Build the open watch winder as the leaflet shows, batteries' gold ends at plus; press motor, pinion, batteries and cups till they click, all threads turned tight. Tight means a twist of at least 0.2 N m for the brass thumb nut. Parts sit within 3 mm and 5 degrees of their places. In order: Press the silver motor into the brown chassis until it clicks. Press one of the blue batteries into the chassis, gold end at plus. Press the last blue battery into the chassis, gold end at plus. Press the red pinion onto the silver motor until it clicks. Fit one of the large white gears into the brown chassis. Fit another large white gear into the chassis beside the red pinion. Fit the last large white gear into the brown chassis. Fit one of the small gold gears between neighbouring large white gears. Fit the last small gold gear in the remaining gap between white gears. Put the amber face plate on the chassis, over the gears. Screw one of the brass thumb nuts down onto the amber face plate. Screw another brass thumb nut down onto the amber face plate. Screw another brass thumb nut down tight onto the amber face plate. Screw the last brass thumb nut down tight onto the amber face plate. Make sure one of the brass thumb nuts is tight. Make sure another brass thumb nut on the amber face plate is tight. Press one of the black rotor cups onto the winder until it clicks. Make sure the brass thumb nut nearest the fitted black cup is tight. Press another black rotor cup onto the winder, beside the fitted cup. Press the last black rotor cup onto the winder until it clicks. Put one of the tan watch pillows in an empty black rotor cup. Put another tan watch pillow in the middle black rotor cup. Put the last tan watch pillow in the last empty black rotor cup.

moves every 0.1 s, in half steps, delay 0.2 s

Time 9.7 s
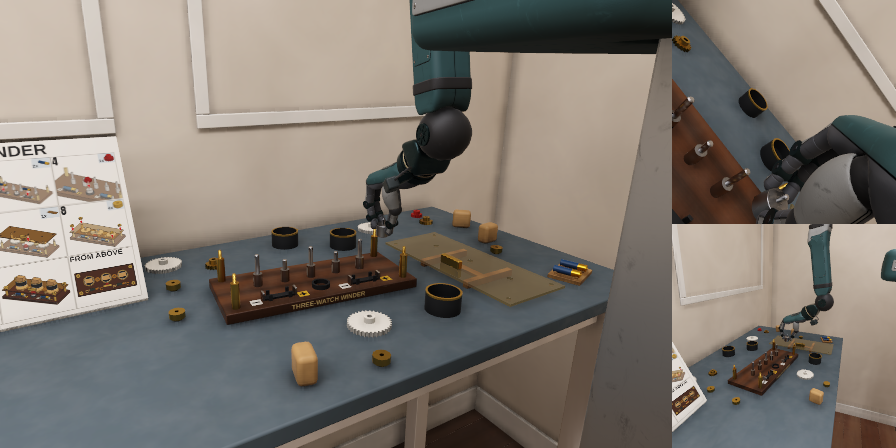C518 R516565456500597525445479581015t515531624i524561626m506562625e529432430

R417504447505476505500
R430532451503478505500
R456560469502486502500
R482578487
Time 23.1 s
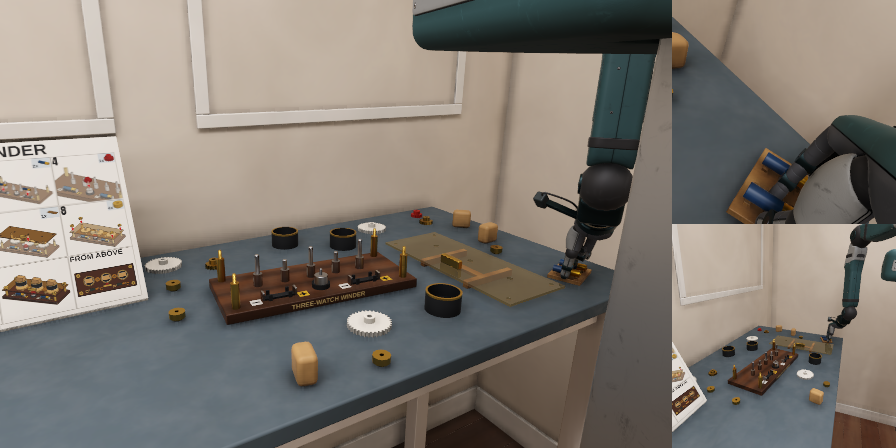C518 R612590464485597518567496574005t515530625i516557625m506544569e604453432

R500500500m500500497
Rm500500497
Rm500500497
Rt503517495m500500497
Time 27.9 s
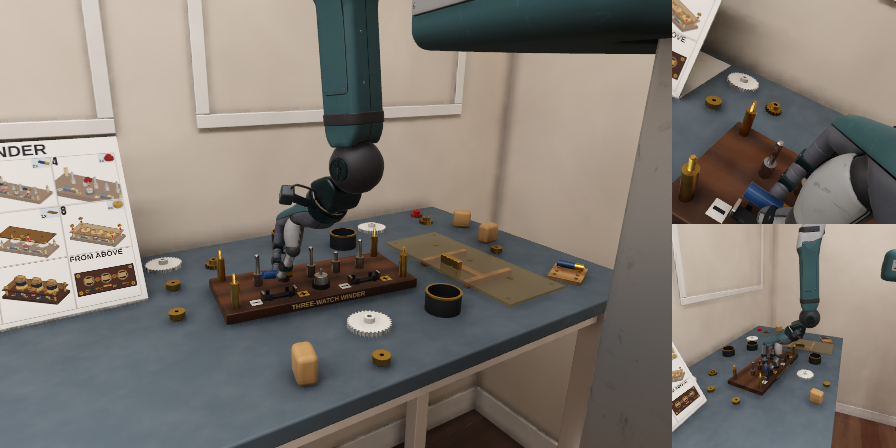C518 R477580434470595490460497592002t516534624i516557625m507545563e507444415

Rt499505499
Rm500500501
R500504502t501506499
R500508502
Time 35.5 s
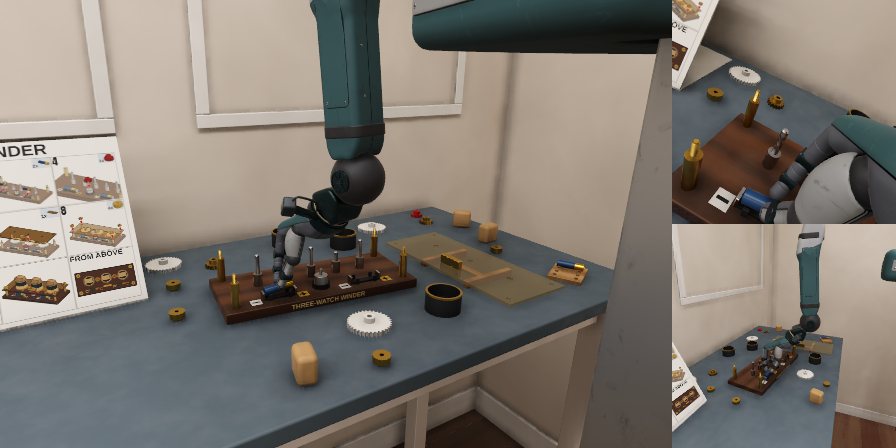C518 R477582434470595490460497592000t515539624i516558625m507544574e506446415

Rm500500497
Rt500506498i501494498
Rt500505498i501495499m500500497
Rm500500497
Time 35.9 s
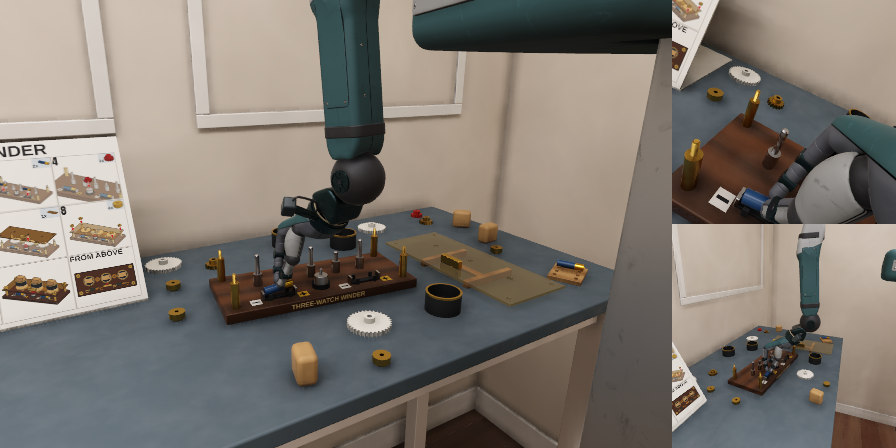C518 R477582434470595490460497592000t516542624i516555624m507544572e506446415

Ri500496499m500500497
hold
Rt499501501i499503501m499499505
R500506500t500501500i500498500
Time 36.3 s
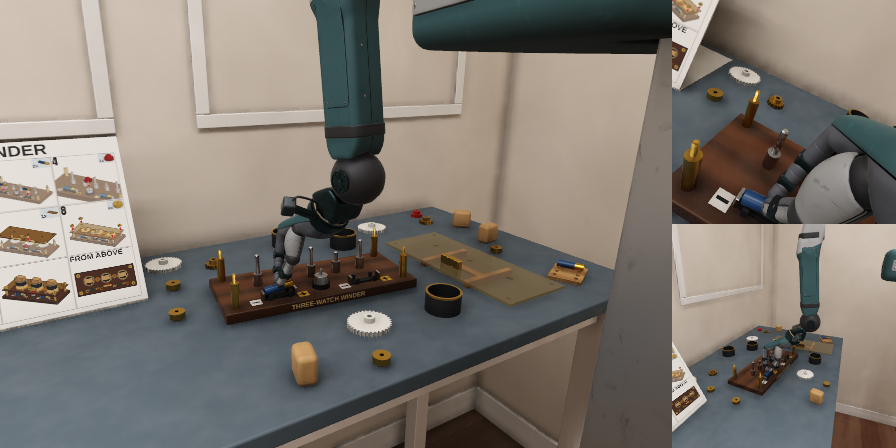C518 R477582434470595490460496592000t516542623i516554625m507544569e506446415

R500512500t500507497i501492497m500500502
R500516500t501511495i502487495m500500497
R500518500
R500518500t501512496i502487495m500500497
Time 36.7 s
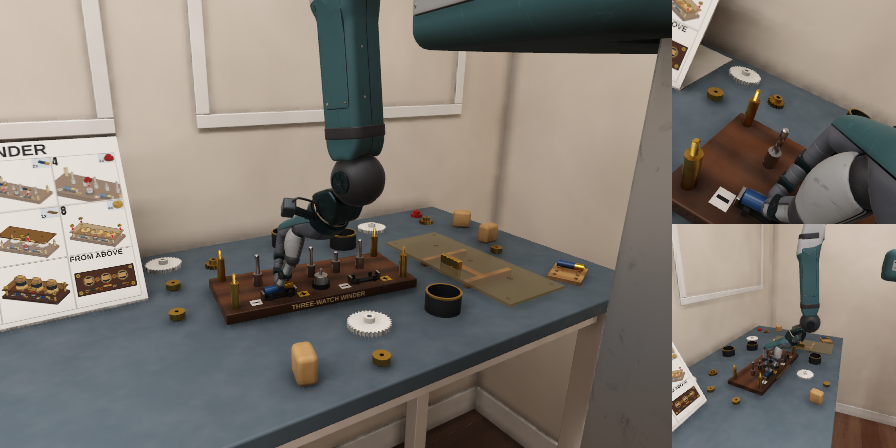C518 R477583434470595491460496592000t516543623i516554625m506543573e506448415

R500516500t501513495i503486494m500500497
R500518500t501515495i503485494m500500497
R500520500t501516494i503484494m500500497
R498522500i502483493m500501498
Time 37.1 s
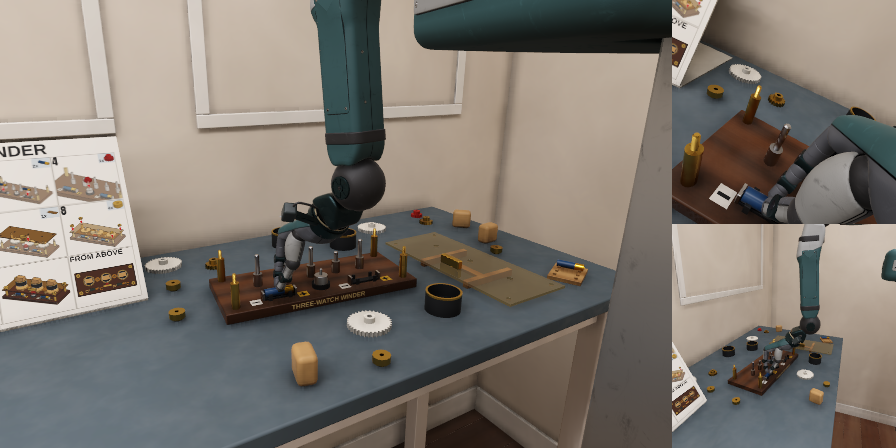C518 R477584434469595491460496592000t516543623i517554625m506543568e507449415

R498524500t500517493i502482492
Rt500518492i502481491m500501499
Rt501519492i503480491m500500499
Rt502520491i504479490
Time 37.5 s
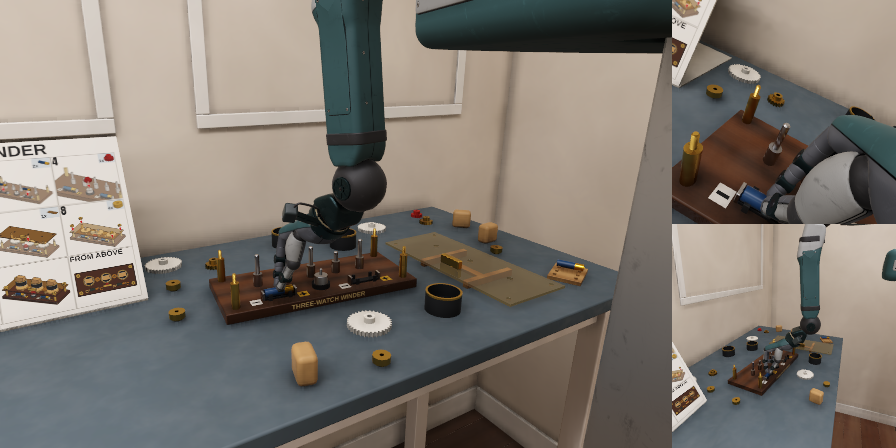C518 R477584434469595491460496592000t516543624i516554625m506544566e507449415

Rt502521490m500500499
Rt501522490i503478489m500500498
Rt501523489i504477488
R498522500
R498512500
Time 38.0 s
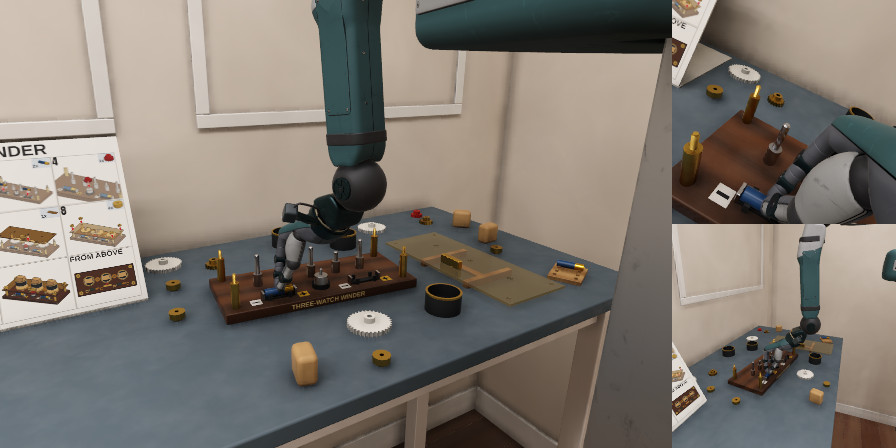C518 R477584434469595491460496592000t517543624i517554625m506544564e507449415

R498500500
R500488500
R500480500
R500484498t502519492i503482492m500501499
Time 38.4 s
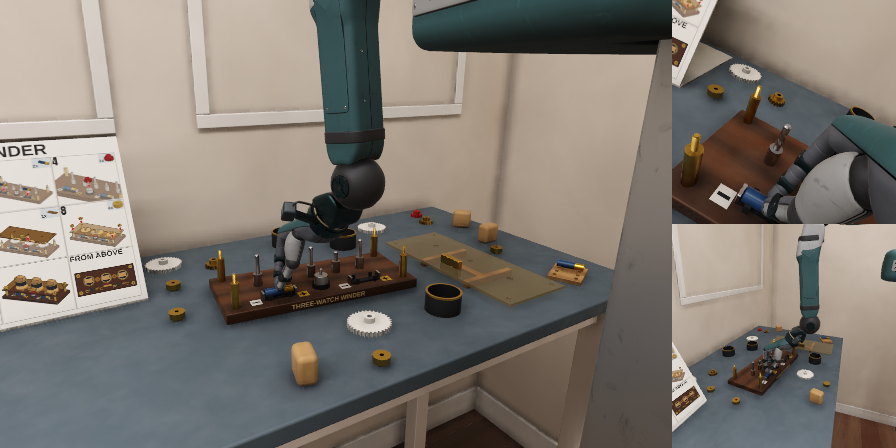C518 R477583434470595490460497592000t515544623i517552624m506544563e507447415

Rt503521490i504479490
Rt503522490i504478489
hold
hold
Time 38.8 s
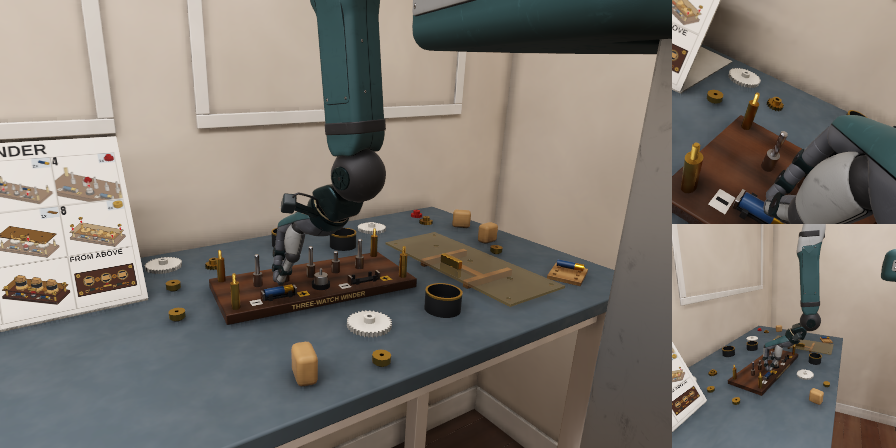C518 R477581434470595490460497592000t515544623i517553625m506545562e506445415

R500474500
R504448503t502516492i503483492m500500502
R519432511500504500500t501501498i501497498m500498504
R535430523500510500500t500486501i498511501m500497508
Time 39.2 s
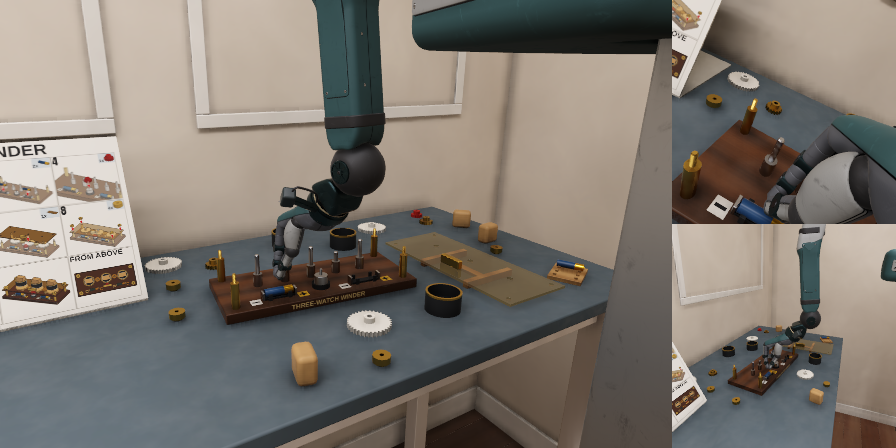C518 R477576434470595491460496592000t515544623i517553625m506545563e507440415

R561450539500516500500t500482501i497515501m500500508
R582478549500522500500t500485501m500500503
R593496552500526500500i499507501m500500502
R598500549500526498500t500498500m500500502
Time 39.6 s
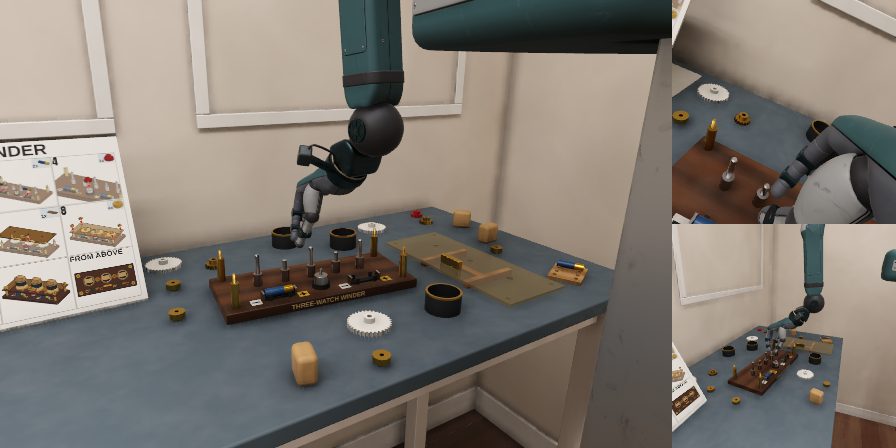C518 R489565442469595494471496596010t515529624i516565626m506544571e516429420

R603500544500526498500m500500503
R605500540500526498500
R608500534500526498500m500500502
R609500528500528498500
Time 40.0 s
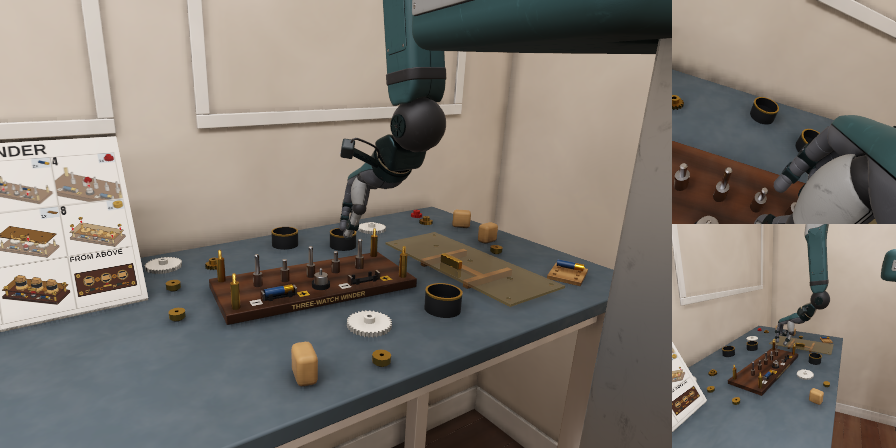C518 R510565451469595500490496599014t515527624i515568626m506543573e529429429

R610500520500528498500t500501501
R611502516500528498500
R610502520500528498500t500501500
R609500526500528498500
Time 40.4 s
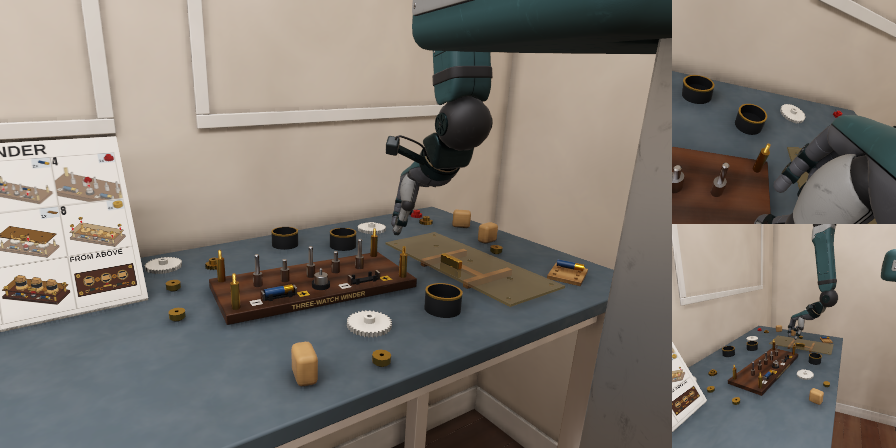C518 R533565456470595506511497599013t515527625i515568626m506543574e546429436

R606500532501526496500
R606500538499524496500
R605500540499524496500
R606500536499524496500
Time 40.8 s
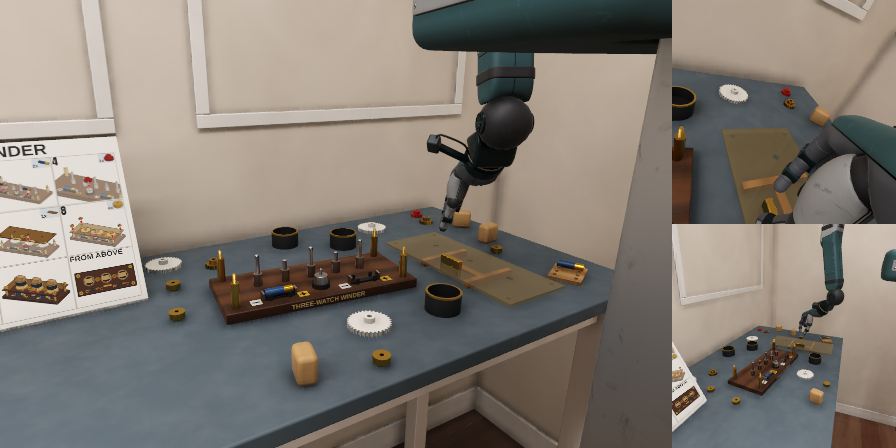C518 R555565463474596512530497595012t515528624i515568626m506543574e563429438

R607500528499522496500
R610500522499522496500
R611500516499522496500
R611500512499522496500
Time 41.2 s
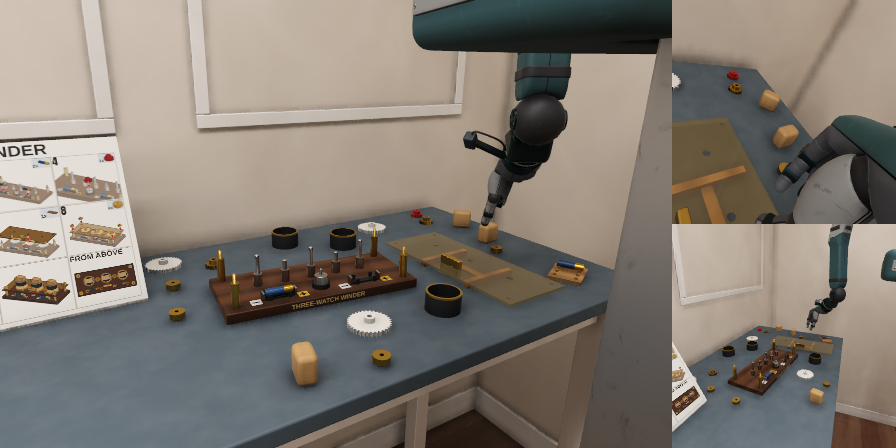C518 R578565470478596515545497589012t515528624i515568626m506543574e580428437

R610500506498522498500
R611500500498522498500
R612500494499522496500
R609508490499520496500
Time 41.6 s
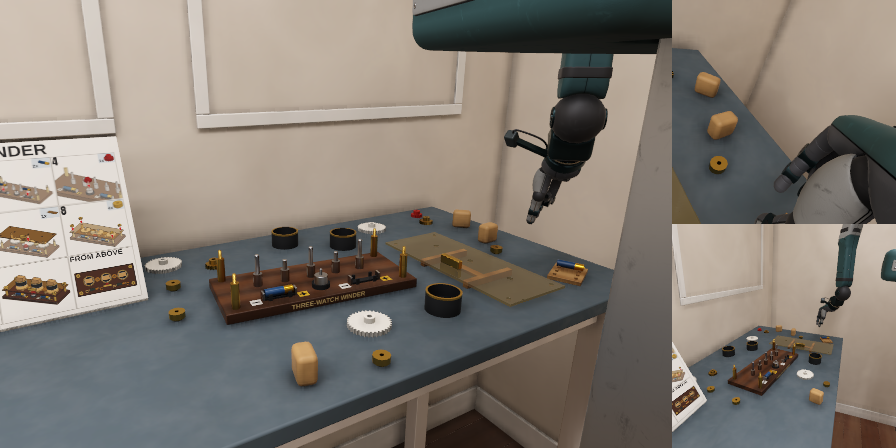C518 R601565472482597517559497581012t515528624i515568626m506543574e594428433

R587532489498516498500
R563556487498512498500
R535560493500506498500
R515552496
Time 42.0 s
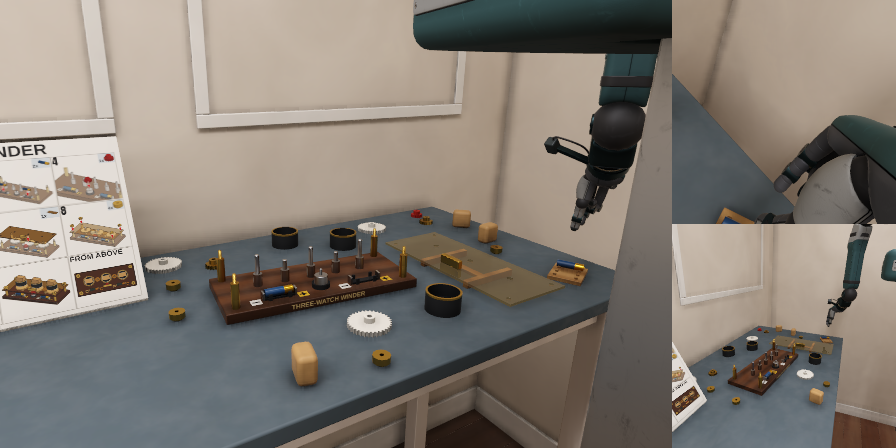C518 R619572470486597517568497573012t515528624i515568626m506543574e606434430

R505530497
hold
hold
hold
